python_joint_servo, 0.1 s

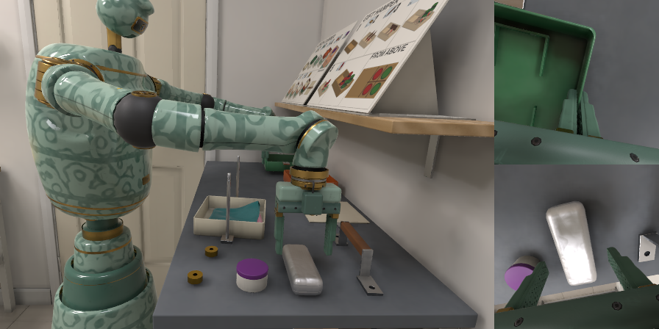R joints 84 41 -78 56 109 -106 -47, 603 -392 61, 1 -7 -100, 100 10 0, 83. L joints 81 59 -81 64 125 -95 -54, 537 453 42, 2 -21 -98, -100 -7 0, 3. Torso joints 323. Base. Camera 511 -920 335, -4 97 -22, 100 5 4
right.servo_j([1.467, 0.711, -1.358, 0.985, 1.911, -1.858, -0.815])
right.gripper.move(0.083)
left.servo_j([1.407, 1.024, -1.410, 1.122, 2.184, -1.661, -0.944])
left.gripper.move(0.003)
torso.move(0.323)
base.move(0.000, 0.000, 0.000)

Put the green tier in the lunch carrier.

right.servo_j([1.466, 0.711, -1.358, 0.984, 1.909, -1.856, -0.816])
left.servo_j([1.446, 1.133, -1.414, 1.420, 2.196, -1.687, -0.753])
left.gripper.move(0.000)
